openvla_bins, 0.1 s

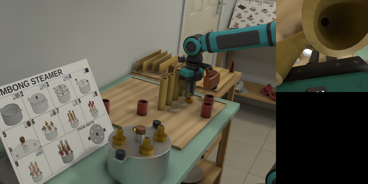R 226 8 1690, -7 92 39, 77 -20 61, 20. Camera 1514, 7 -92 -39

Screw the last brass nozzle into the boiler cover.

128 127 127 128 128 128 1
